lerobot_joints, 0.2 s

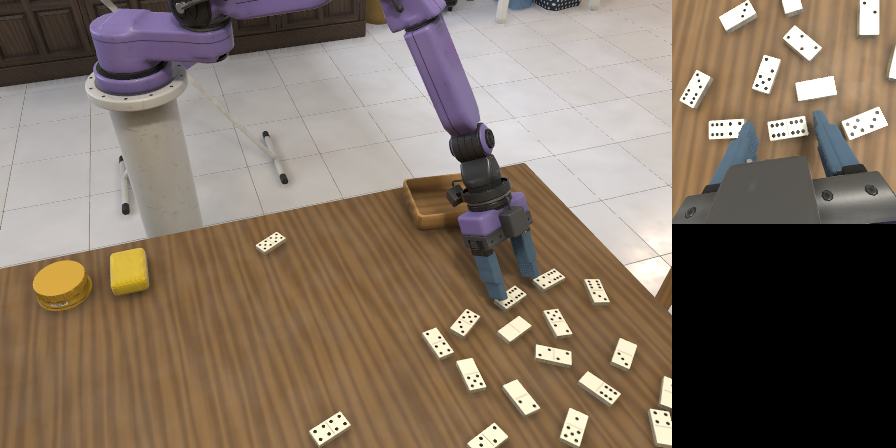R joints -21 20 68 82 87 -14 -64, 667 13 41, 50 -23 -84, -42 -91 0, 62. Camera 713 -635 675, -35 66 -66, 89 46 -1
{"j1.pos": -21.4, "j2.pos": 19.7, "j3.pos": 68.3, "j4.pos": 82.2, "j5.pos": 87.3, "j6.pos": -14.1, "j7.pos": -64.2, "grip.pos": 66}

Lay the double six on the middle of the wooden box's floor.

{"j1.pos": -21.8, "j2.pos": 20.5, "j3.pos": 71.5, "j4.pos": 79.5, "j5.pos": 84.2, "j6.pos": -14.0, "j7.pos": -61.4, "grip.pos": 66}
